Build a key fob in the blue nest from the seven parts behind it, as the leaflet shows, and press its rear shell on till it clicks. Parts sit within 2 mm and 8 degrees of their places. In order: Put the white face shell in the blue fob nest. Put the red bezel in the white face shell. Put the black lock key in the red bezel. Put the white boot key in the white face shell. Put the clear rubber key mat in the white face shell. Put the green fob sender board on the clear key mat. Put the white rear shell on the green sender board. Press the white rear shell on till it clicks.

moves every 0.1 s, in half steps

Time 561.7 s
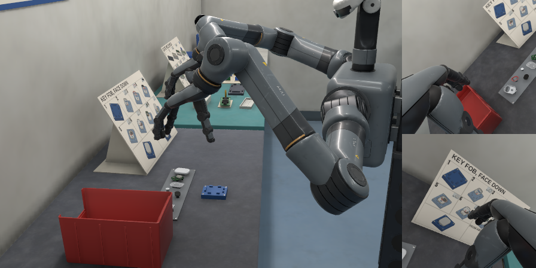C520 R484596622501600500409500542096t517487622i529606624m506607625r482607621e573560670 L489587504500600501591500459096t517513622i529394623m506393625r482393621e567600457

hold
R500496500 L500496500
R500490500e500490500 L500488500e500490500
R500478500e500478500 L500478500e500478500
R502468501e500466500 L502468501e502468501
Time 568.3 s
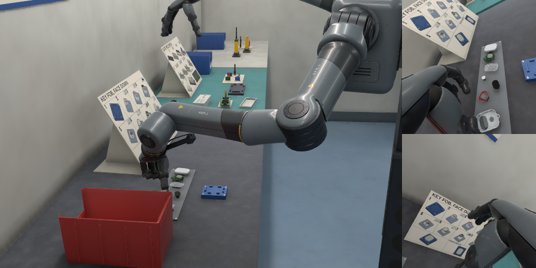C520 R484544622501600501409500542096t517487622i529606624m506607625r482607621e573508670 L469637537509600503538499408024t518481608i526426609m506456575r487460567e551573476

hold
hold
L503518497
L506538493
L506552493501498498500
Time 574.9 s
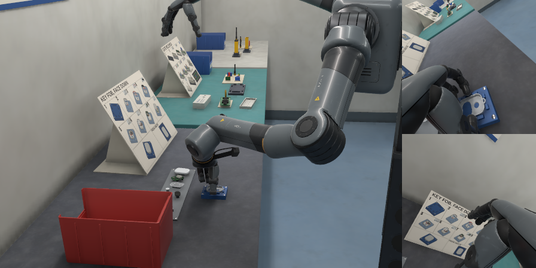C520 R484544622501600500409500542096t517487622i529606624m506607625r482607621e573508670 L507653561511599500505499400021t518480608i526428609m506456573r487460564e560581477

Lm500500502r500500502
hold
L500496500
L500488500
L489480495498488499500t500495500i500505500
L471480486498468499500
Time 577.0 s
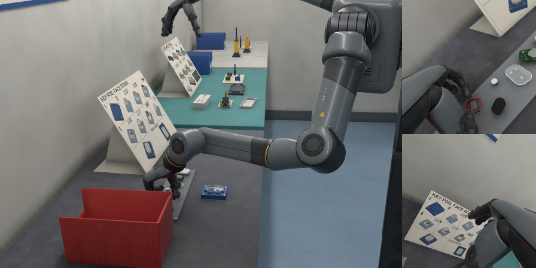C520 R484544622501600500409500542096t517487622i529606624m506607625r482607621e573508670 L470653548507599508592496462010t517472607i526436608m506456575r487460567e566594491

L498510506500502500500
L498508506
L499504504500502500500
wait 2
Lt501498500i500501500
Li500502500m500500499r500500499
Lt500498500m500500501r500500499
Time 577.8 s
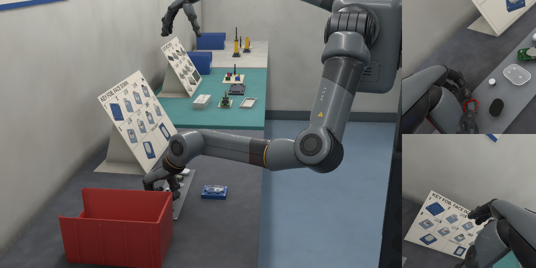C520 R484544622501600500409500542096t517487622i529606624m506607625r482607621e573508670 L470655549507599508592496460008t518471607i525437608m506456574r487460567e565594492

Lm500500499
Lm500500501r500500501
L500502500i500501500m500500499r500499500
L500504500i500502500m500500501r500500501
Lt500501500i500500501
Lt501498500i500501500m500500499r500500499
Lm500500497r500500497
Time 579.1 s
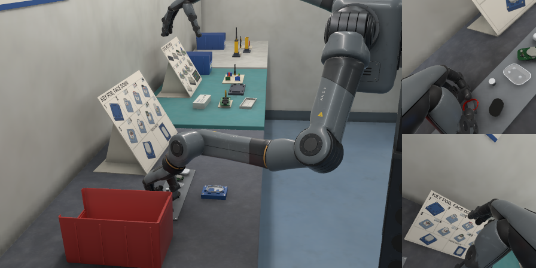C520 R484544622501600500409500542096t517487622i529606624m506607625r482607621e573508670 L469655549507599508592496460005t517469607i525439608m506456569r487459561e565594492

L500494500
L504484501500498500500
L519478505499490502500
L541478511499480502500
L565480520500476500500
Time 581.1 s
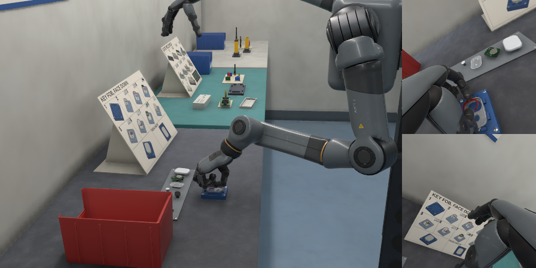C520 R484544622501600500409500542096t517487622i529606624m506607625r482607621e573508670 L505652561503599510600497505005t517469607i525439608m506456569r487459561e600602504

hold
hold
hold
Lt500499500i500501500
Lt500499500i500501500
Lt500501500i500499500
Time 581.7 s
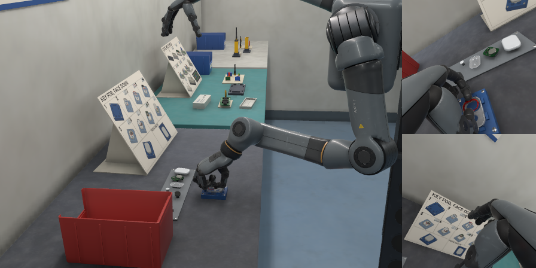C520 R484544622501600500409500542096t517487622i529606624m506607625r482607621e573508670 L505652561503599511600497504005t517469607i525439608m506456569r487459561e601602504

Lt500502500i500498500
hold
L500500500i500498500m500500502r500501502
Lm500500504r500501504
Lt500501500m500500504r500501504
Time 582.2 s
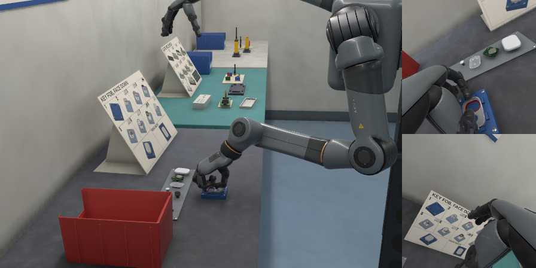C520 R484544622501600500409500542096t517487622i529606623m506607625r482607621e573508670 L505652561503599511600497504008t517471607i525437608m506456572r487460564e601602504

Lm500500503r500500503
Lm500500502r500500502
hold
L500496500m500500501r500500501
L500486500
L490480497500496500500i500499501
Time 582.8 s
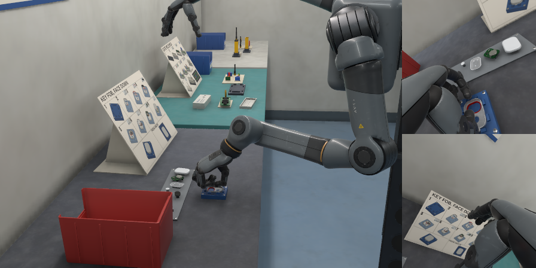C520 R484544622501600500409500542096t517487622i529606623m506607625r482607621e573508670 L505650561503599511600497505008t517471607i525436608m506456575r487460566e600602504

L471480492500490500500
L449486488500486500500
L427494485498484499500
L419502485500484500500
L424508484500484500500
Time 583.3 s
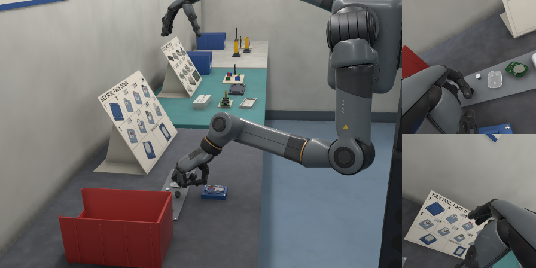C520 R484544622501600500409500542096t517487622i529606623m506607625r482607621e573508670 L488649557501599511598497518009t517471607i526436609m506456575r487460566e590605509

L440512486500484500500
L457514491500484500500
L475512493499488502500
L490506497499494502500
hold
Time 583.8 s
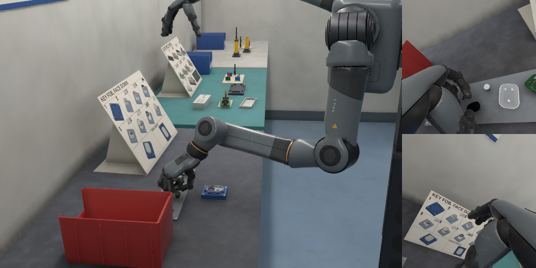C520 R484544622501600500409500542096t517487622i529606624m506607625r482607621e573508670 L480652555500599511596497528009t517471607i526436609m506456575r487460566e582605514

hold
L499510502e492498490
L499518502500498500500e490496485
hold
L500504500
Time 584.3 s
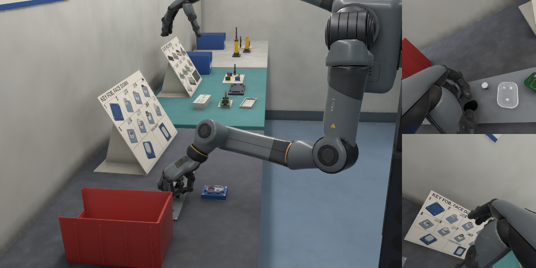C520 R484544622501600500409500542096t517487622i529606624m506607625r482607621e573508670 L479654555500599511596497529009t517471607i526436609m506456575r487460566e581605512

hold
hold
Lt500498501i500503500
Lt500495501i499505500
Lt500496500i499505499
Li499505500
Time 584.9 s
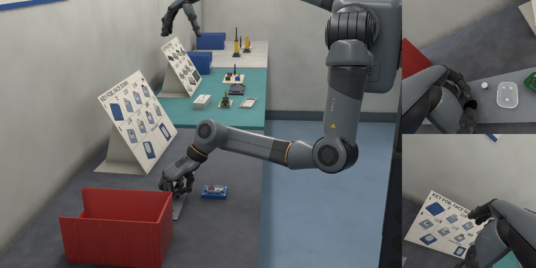C520 R484544622501600500409500542096t517487622i529606623m506607625r482607621e573508670 L479654556500599511596497529003t517468608i525440609m506456575r487460566e581605512

Lt500498500i500501500
Lt501501499i500501499m500500499
Lm500500498r500500498
Lt501499499i500503499m500500497
Lr500500497
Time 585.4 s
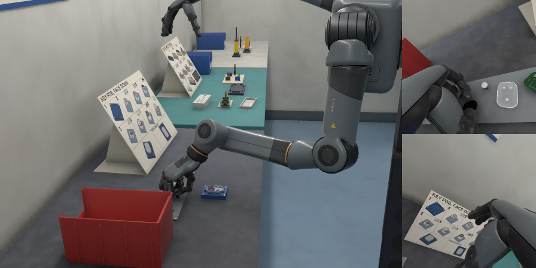C520 R484544622501600500409500542096t517487622i529606624m506607625r482607621e573508670 L479654556500599511596497529004t518469607i525441609m506456572r487460565e581605512

hold
Lm500500499
L500498500t500498499
L500492500
L504482499500502500500
L520476503500508500500
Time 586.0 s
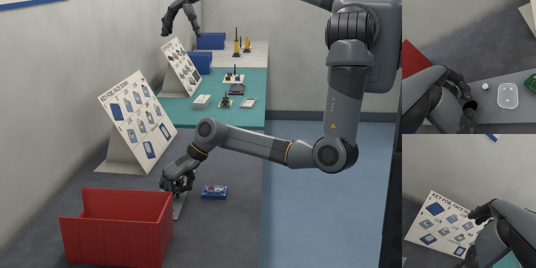C520 R484544622501600500409500542096t517487622i529606624m506607625r482607621e573508670 L480652556500599511596497528004t517469608i525442609m506456571r487460563e581605512

L537476508500514500500
L560482514500516500500
L578486517500516500500
L582494518500516500500
L573500515500516500500e549488472
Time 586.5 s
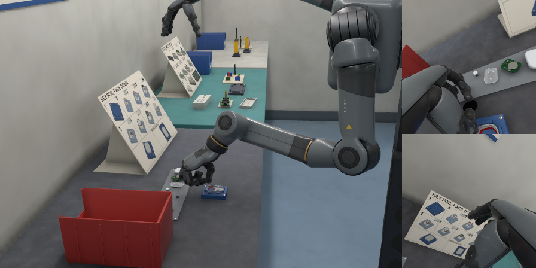C520 R484544622501600500409500542096t517487622i529606623m506607625r482607621e573508670 L496648559501599511599497515004t517469608i525442609m506456571r487460563e594604507

L553508512500518500500
L533512507500516500500
L517510505
L506504502501504498500
hold
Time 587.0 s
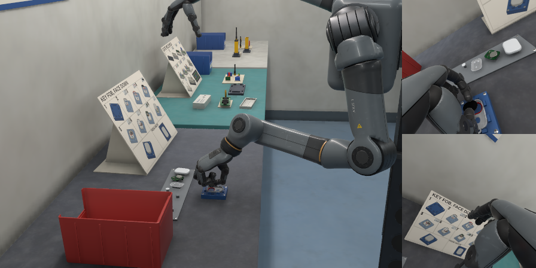C520 R484544622501600500409500542096t517487622i529606624m506607625r482607621e573508670 L505650561503599511600497504004t517469608i525442609m506456571r487460563e599601502

L500498500500500500500
L500500500
hold
hold
L499508502
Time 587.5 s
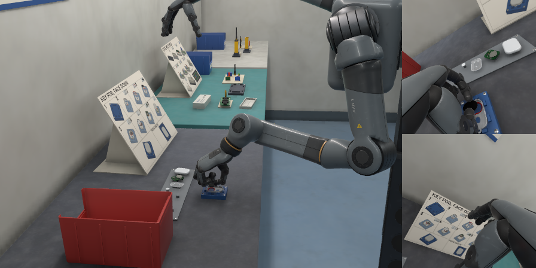C520 R484544622501600500409500542096t517487622i529606623m506607625r482607621e573508670 L505650561503599511600497504004t517469608i525442609m506456571r487460563e599601502

L499516504500498500500
L499514502
hold
hold
hold
Lt500499500i500501500
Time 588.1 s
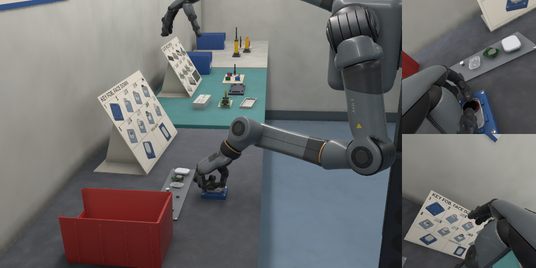C520 R484544622501600500409500542096t517487622i529606624m506607625r482607621e573508670 L505652561503599511600497505004t517469608i525442609m506456571r487460563e599602503

Lt501500500i500501500
Lt500501500i500499500
Lt500502500i500498500
Lt499503500i500497500
Lt500501500i501496500m500500502r500500501
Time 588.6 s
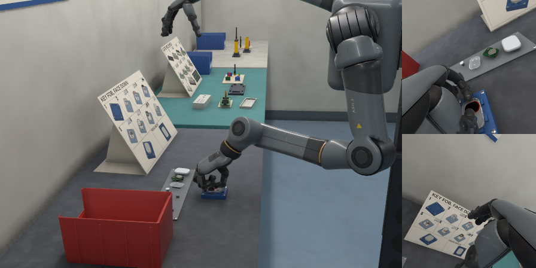C520 R484544622501600500409500542096t517487622i529606624m506607625r482607621e573508670 L505652561502599511600497505006t517471608i525440609m506456571r487460563e599602503

Lm500500503r500500502
Lt500499500r500500503
Lm500500502
hold
Lr500500501
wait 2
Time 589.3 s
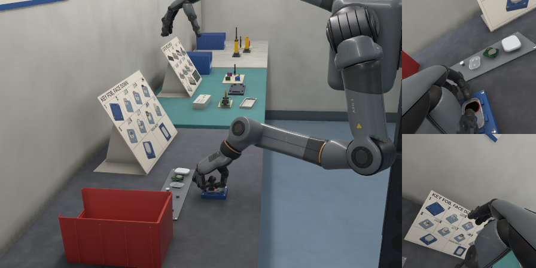C520 R484544622501600500409500542096t517487622i529606624m506607625r482607621e573508670 L505652561502599511600497505007t517470608i525437609m506456575r487460567e599602503

L500490500
L496482501t500498500i500502500
L481480501t500499499i500502499m500500499r500500499
L462482502500502500500t500499500m500500501r500501500
L439490504t500499499i500502499m500500499r500500499
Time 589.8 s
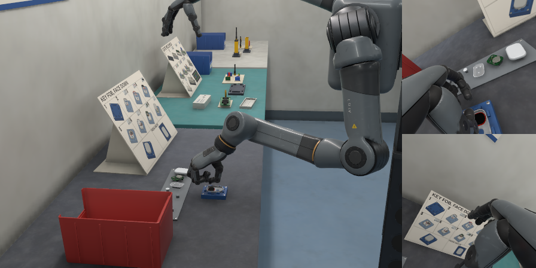C520 R484544622501600500409500542096t517487622i529606624m506607625r482607621e573508670 L499648562502599511600497504005t517469607i525439609m506456575r487460566e595602503

L422496506t500499500i500500501m500500501r500500501
L415500506501502498500
L418502505i500499500e426500513
L424506505e432496513
L435510503502502501500
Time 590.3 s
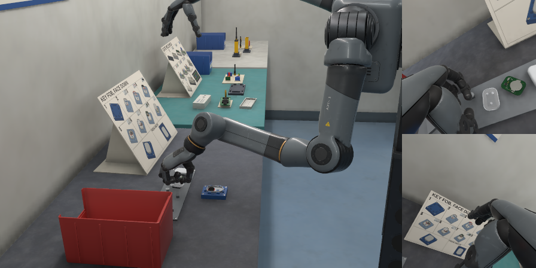C520 R484544622501600501409500542096t517487622i529606624m506607625r482607621e573508670 L478649563504599511600496503004t517468607i525439609m506456575r487460567e576603508

L449512503
L468512502
L485508502
hold
L500500500
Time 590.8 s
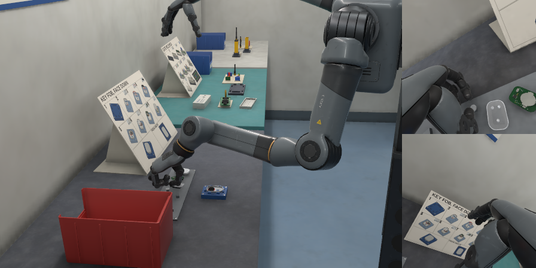C520 R484544622501600500409500542096t517487622i529606623m506607625r482607621e573508670 L471652564504599511600496502004t517468607i525439609m506456575r487460567e570603511

hold
L500502500
L502510501
L501518502
hold
L500504500
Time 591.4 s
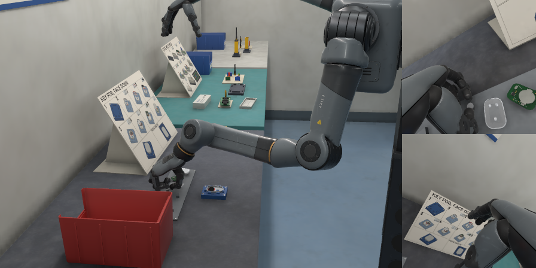C520 R484544622501600500409500542096t517487622i529606623m506607625r482607621e573508670 L471654564504599511600496502004t517468607i525439609m506456575r487460567e570603511

hold
hold
Lt500498500i500502500
Lt500496500i500505500
Lt500496500
Lt500496500i500505500
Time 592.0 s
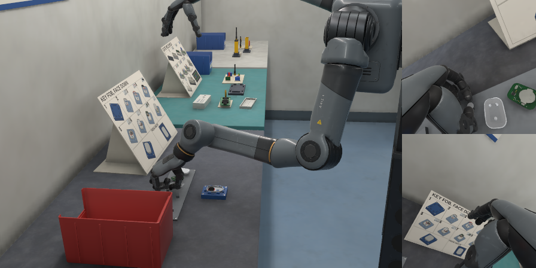C520 R484544622501600500409500542096t517487622i529606624m506607625r482607621e573508670 L472654564504599511600496502000t518465607i525442609m506456575r487460567e570603511

Li500505500
Lt500501499i500501499m500500499r500500499
Lm500500498r500500498
Lt500500499m500500497r500500497
Lt501497500i500502500m500500497
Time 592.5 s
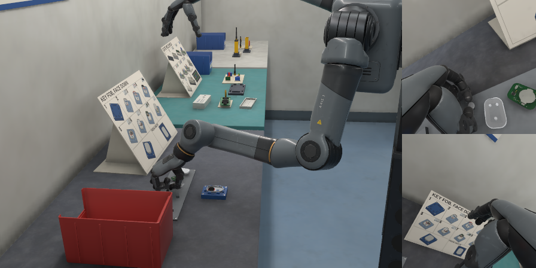C520 R484544622501600500409500542096t517487622i529606624m506607625r482607621e573508670 L471654564504599511600496502000t517466607i525444608m506456573r487460565e570603511

Lt500498500r500500498
hold
L500498500t500498499i500502499
L500490500
L504482499
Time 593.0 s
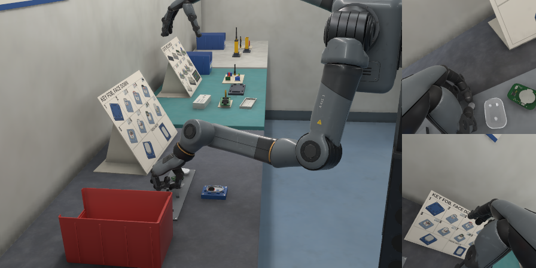C520 R484544622501600500409500542096t517487622i529606623m506607625r482607621e573508670 L471654564504599511600496502000t517466608i525444609m506456571r487460563e570603511

L521478497
L544478497
L569482496
L587488492
L596492490498498499500
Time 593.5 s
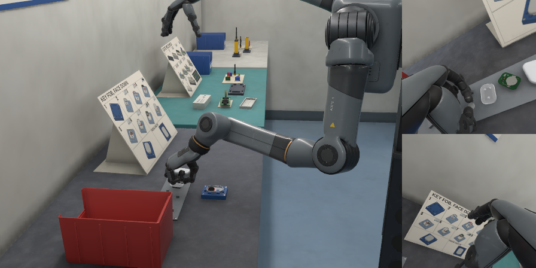C520 R484544622501600500409500542096t517487622i529606623m506607625r482607621e573508670 L485648563503599512600496502000t517466608i525444609m506456571r487460563e582604507

L595496492e578494473
L588500495
L578506494
L559510495
L540512496
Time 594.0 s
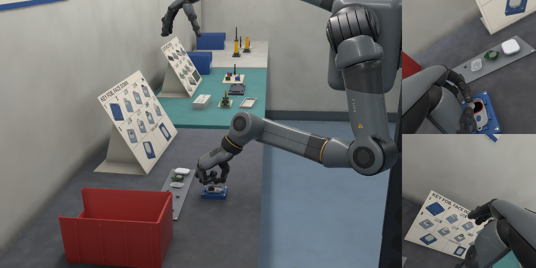C520 R484544622501600500409500542096t517487622i529606624m506607625r482607621e573508670 L507649561503599511600496503000t517466608i525444609m506456571r487460563e600601501

L521508499
hold
L500500500500498500500
hold
hold
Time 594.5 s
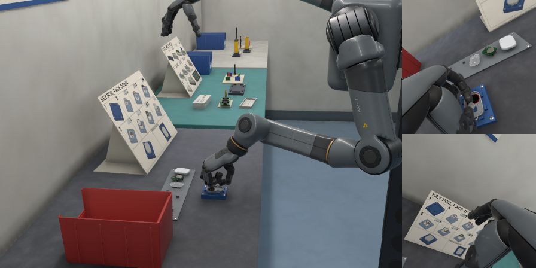C520 R484544622501600500409500542096t517487622i529606624m506607625r482607621e573508670 L510650561503599511600496504000t517466608i525444609m506456571r487460563e603600501

L499510498
L497520497
L499514498
hold
hold
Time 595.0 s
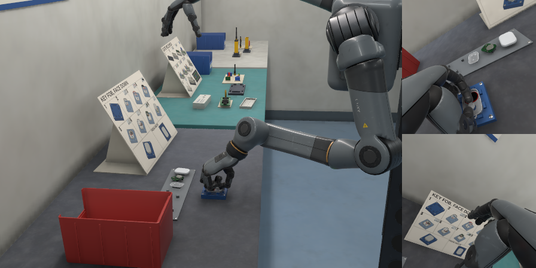C520 R484544622501600500409500542096t517487622i529606624m506607625r482607621e573508670 L509652560503599511600496504000t517466608i525444609m506456571r487460563e603600501

L500500500
Lt501499500
Lt500499500i500501500
Lt500501500i500499500
Lt500501500i500498500
Lt500503500i500497500
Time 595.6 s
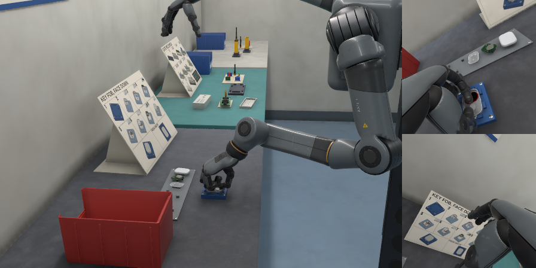C520 R484544622501600500409500542096t517487622i529606624m506607625r482607621e573508670 L509652560504599511600496504000t517466608i525443609m506456571r487460563e603601501

Lt500502500i500496500m500500501r500500501
Lt500501500m500500502r500500502
Li500499500m500500503r500500503
hold
hold
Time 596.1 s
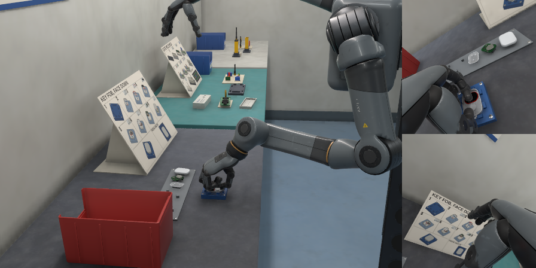C520 R484544622501600500409500542096t517487622i529606624m506607625r482607621e573508670 L509652560503599511600496504003t517468608i525440609m506456574r487460566e603601501

L500492500
L498482501t500502500i500497500
L484480506500504500500t500507500i501492500
L463482513500510500500t500513500i501487500
L442488522500512500500t500512501i501487500
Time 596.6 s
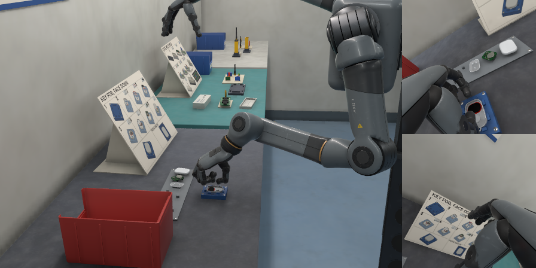C520 R484544622501600500409500542096t517487622i529606624m506607625r482607621e573508670 L504648562504599511600496499017t517477608i526431609m506456574r487460566e599601501

L426494528501512502500t500510501e423510510
L419500530501514502500t500505500
L422504529499514502500t500502499
L428508528501512502500
L437510525501512502500
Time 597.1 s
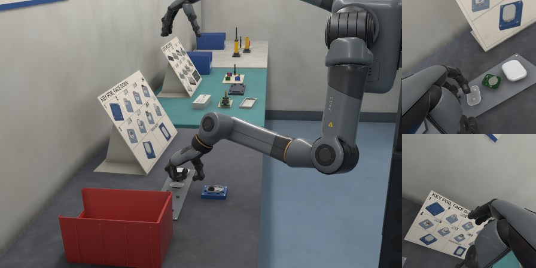C520 R484544622501600501409500542096t517487622i529606623m506607625r482607621e573508670 L484650570504599511599498488026t517483608i527424609m506456574r487460566e578603506

L454512517501512502500
L468512510501512502500
L484508506
hold
hold
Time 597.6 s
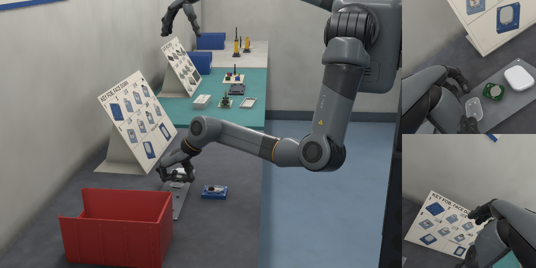C520 R484544622501600501409500542096t517487622i529606624m506607625r482607621e573508670 L478652572503599511598499481026t517483608i527424609m506456574r487460566e571602508

hold
hold
L502510499
L502518499
L502516499498498499500
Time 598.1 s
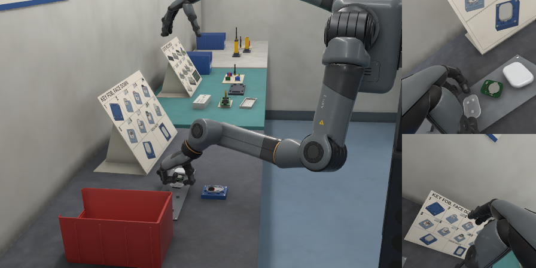C520 R484544622501600500409500542096t517487622i529606624m506607625r482607621e573508670 L478654572503599511598499481026t517483608i527424609m506456574r487460566e572603508

hold
hold
hold
Lt500495500i499505500
hold
Li499505500
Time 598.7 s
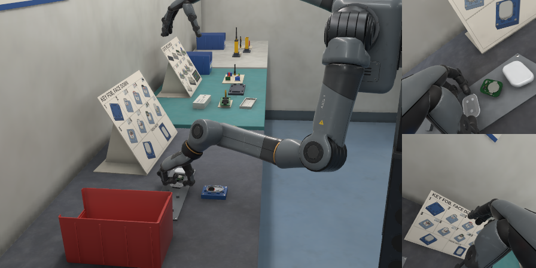C520 R484544622501600500409500542096t517487622i529606623m506607625r482607621e573508670 L478655572503599510598499482021t517480608i526428609m506456574r487460566e572603508

Lt500497500
Lt501501499i500502499r500500499
Lm500500498r500500498
L500500500
Lt500498500i500502500m500500497r500500498
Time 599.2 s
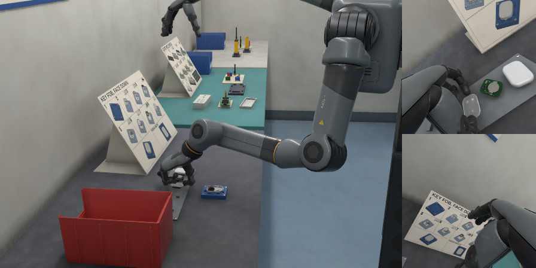C520 R484544622501600500409500542096t517487622i529606624m506607625r482607621e573508670 L478654572503599510598499482022t518481607i526429609m506456573r487460565e572603508

hold
hold
Li500502499
L500494500
L500486500
